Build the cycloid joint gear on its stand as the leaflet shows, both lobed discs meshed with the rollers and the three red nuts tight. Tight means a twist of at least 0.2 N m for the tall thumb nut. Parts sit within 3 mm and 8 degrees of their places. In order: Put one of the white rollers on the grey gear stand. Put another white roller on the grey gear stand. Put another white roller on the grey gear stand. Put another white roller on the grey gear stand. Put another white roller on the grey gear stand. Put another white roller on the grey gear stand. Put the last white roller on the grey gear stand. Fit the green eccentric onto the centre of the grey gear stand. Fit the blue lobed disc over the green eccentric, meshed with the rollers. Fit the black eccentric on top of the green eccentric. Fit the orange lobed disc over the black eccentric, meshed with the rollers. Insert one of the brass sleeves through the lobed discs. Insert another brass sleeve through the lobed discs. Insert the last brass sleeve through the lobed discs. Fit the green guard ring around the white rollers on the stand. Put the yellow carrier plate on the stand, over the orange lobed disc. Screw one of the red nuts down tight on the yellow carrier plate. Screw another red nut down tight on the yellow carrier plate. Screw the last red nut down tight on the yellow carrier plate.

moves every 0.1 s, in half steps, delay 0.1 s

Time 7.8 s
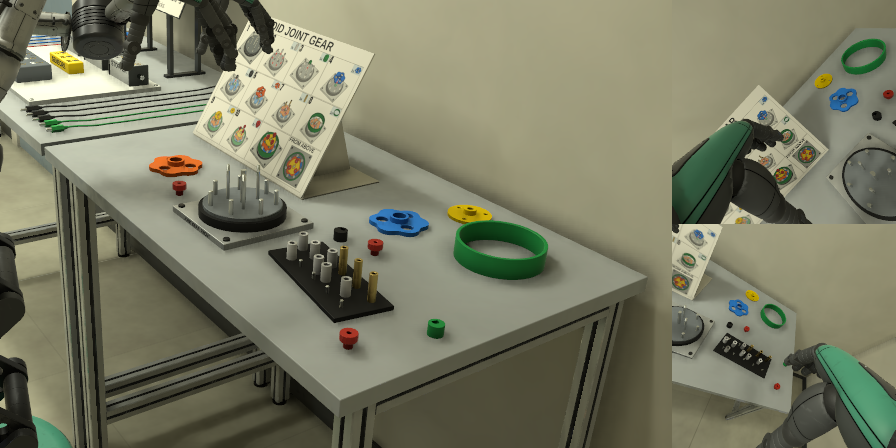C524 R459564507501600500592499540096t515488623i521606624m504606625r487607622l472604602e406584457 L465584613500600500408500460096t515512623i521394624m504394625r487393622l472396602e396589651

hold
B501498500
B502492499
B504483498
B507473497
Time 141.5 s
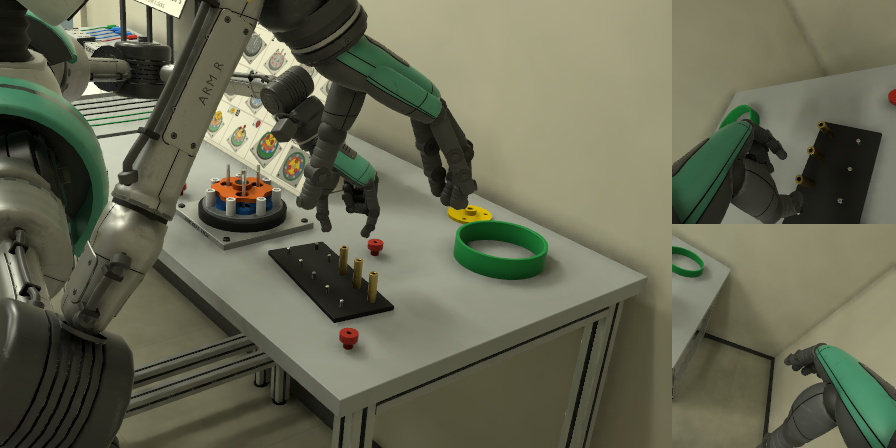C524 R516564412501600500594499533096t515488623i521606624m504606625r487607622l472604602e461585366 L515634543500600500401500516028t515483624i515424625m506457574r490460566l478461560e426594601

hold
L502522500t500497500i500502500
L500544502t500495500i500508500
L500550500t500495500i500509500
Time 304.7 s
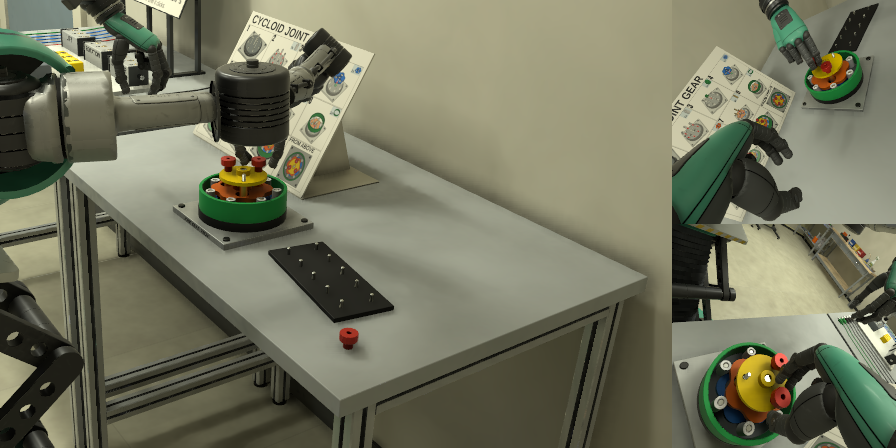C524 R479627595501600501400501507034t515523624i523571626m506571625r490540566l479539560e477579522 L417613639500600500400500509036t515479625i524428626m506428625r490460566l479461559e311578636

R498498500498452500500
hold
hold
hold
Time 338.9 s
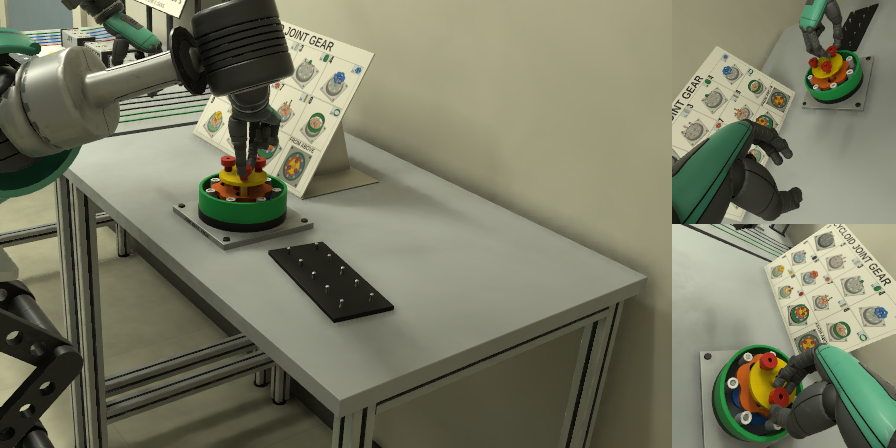C524 R473627583499600500521500598018t515530624i524563625m506563625r490542556l478542551e481552480 L417613639501600500400501509036t515479625i524428626m506428625r490460566l479461559e310578636

R500500498500594498500
R498500500500604498500e484472578
R498500500500612498500
R498500500498616498500e471480610
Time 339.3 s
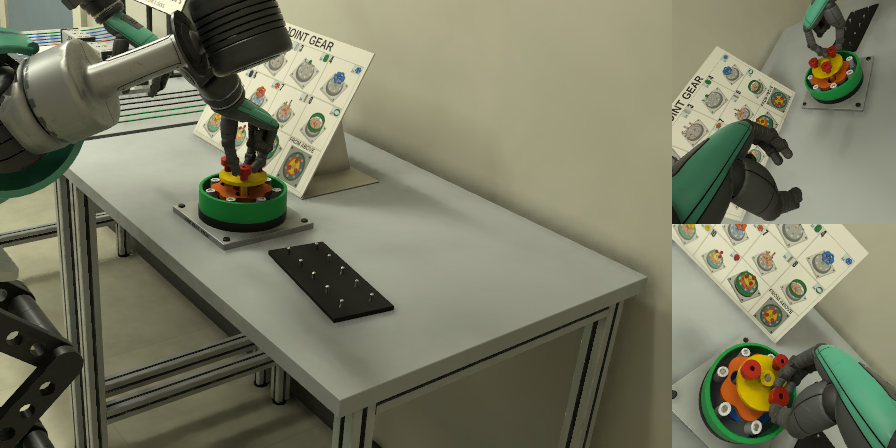C524 R473627583499600501578500563018t515531624i524563625m506564625r490542556l478542551e478547494 L417613639500600500400500509036t515479625i524428626m506428625r490460566l479461559e311578636

R500500500498616500500
R500500500498616498500e466500603
R498500500498616498500
R498498500498616500500e469522586
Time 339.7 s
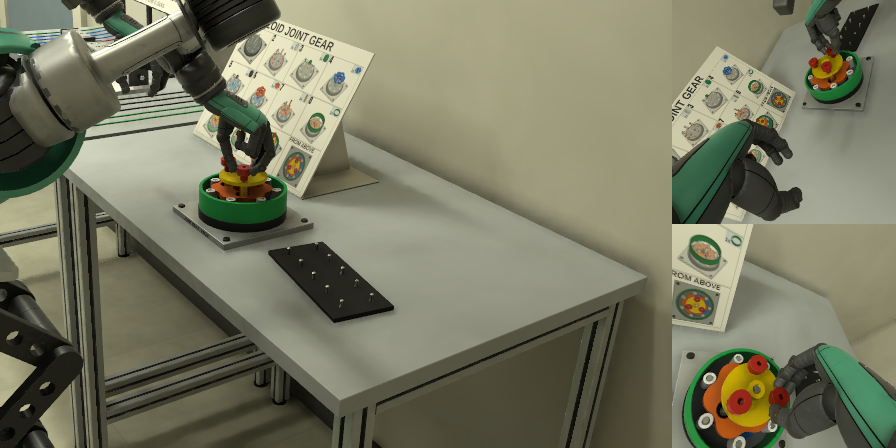C524 R473627583500600502599500487018t516531624i524563625m506563625r490542556l478542551e472547514 L417613639500600500400500509036t515479625i524428626m506428625r490460566l479461559e311578636

R498500500498616500500
R500500500498616500500
R498500498498590500500t500515495m500491497r500501500e485532545
R498498498500546500500
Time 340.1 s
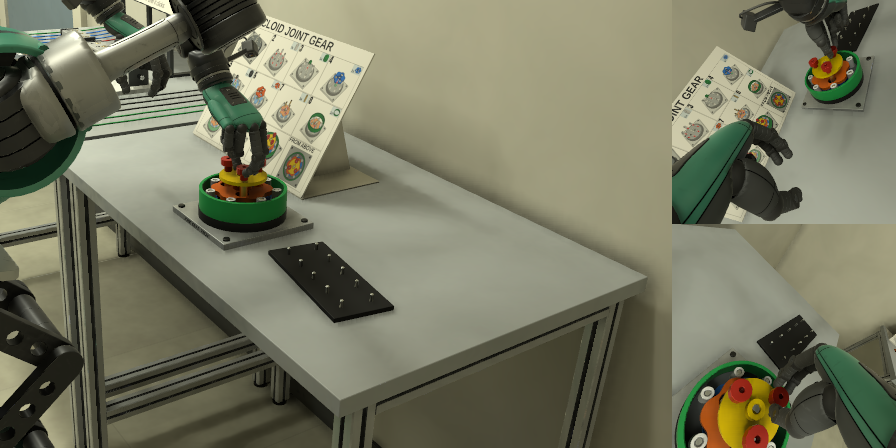C524 R473627584501600501558500419018t516531624i524563625m506563625r490543556l478542551e468554526 L417613639500600500400500509036t515479625i524428626m506428625r490460566l479461559e311578636

R498498498
hold
hold
Rt500508498i499495499m500496498
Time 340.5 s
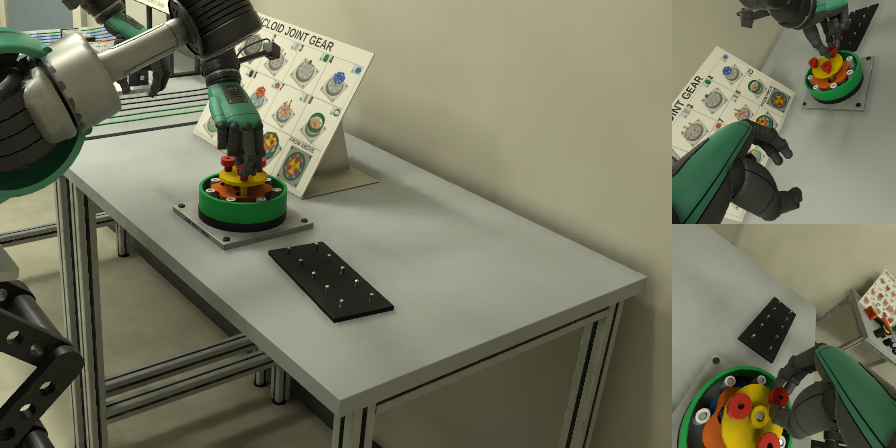C524 R473627584501600501548500412018t515530624i524563625m506563625r490543556l478542551e467554527 L417613639500600500400500509036t515479625i524428626m506428625r490460566l479461559e310578636

R498498498500494500500t499500500i500499500m499500500
R498498498500476500500t500499500i500501500m500501500
R498498498500456502500t500499500i500502500m500501500
R498498498500424500500t500498500i500502500m500502500
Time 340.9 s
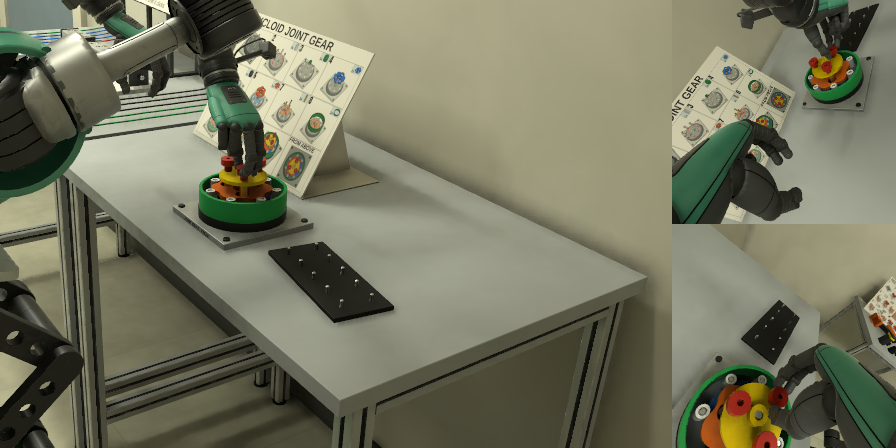C524 R473627583501600501561500420022t515528624i524565626m506565626r490543556l478542551e468553525 L417613639500600500400501509036t515479625i524428626m506428625r490460566l479461559e310578636

R500498500502400500500t500497500i500502500m500503500e516466449
R500500498502386500500t500494500i500505500m500507500r500498503l500499503
R500500498500384500500t500496500m500505500r500499503e524468421
R500500498500384500500r500498507l501498506
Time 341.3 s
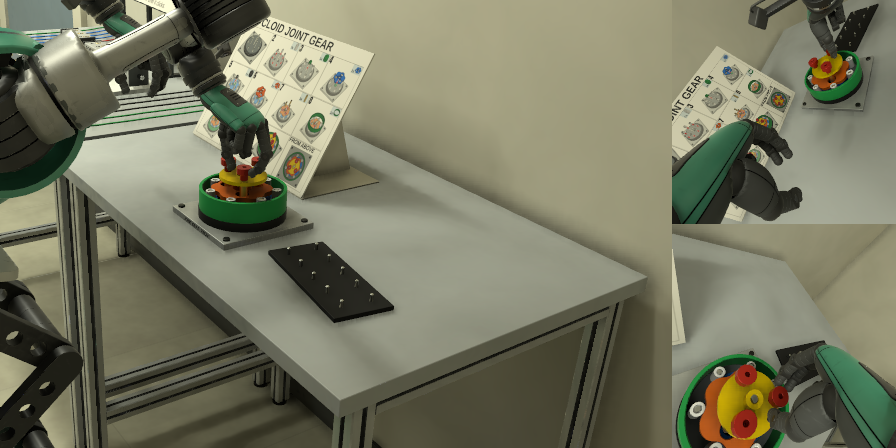C524 R473627583500600501599500483032t515523624i524570626m506571626r490542558l478541553e472547513 L417613639501600500400501509036t515479625i524428626m506428625r490460566l479461559e310578636

R500498498500384500500
R502498498500384500500r500500504l500500503e533506391
R502498498502384500500r500500502l500500502
R502498498502388500500r500500502l500500502e522524399
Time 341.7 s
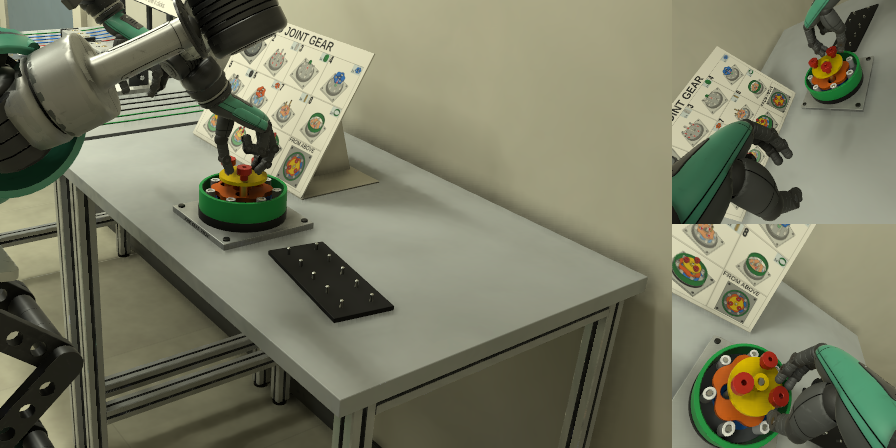C524 R473627583500600500580500560033t515523624i524571626m506571626r490541564l478540558e479548493 L417613638501600500400501509036t515479625i524428626m506428625r490460566l479461559e310578636

R502500498502392500500
R502500500500402502500r500499501
R502500500500414502500r500499501e509526458
R502498502502422502500
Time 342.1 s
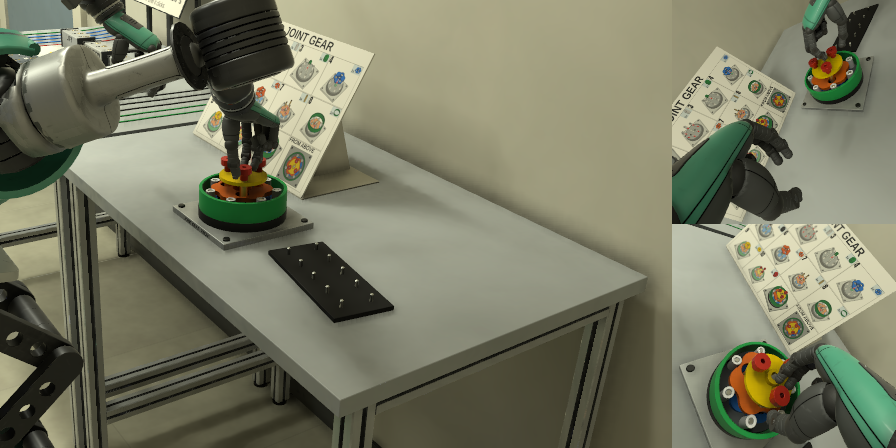C524 R472627583500600499522501597033t515523624i524571626m506571626r490540566l478540559e481553480 L417613638501600500400501509036t515479625i524428626m506428625r490460566l479461559e310578636

R504498499502424502500
R504500499500424502500
R504500499500422502500
R502500502500412502500
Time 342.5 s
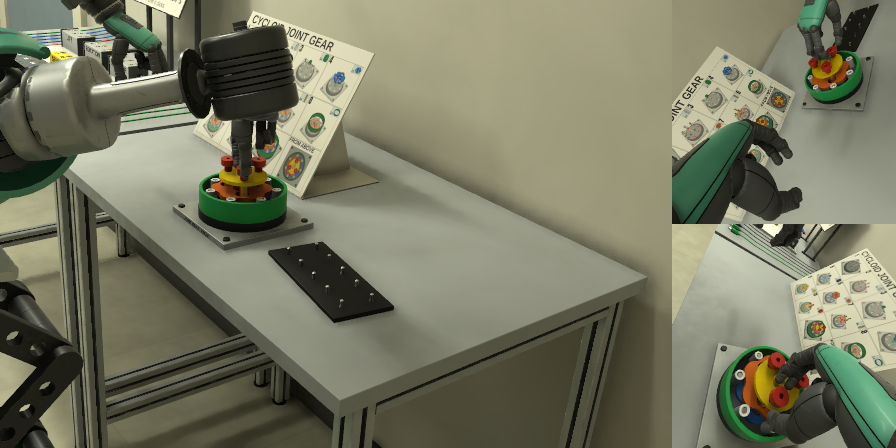C524 R473627583501600500470500595033t515523624i524571626m506571626r490540566l478540559e485563479 L417613638501600500400501509036t515479625i524428626m506428625r490460566l479461559e310578636

R502500502500398502500
R500500502500388502500e506544578
R500500502500386502500
R498500502500384500500
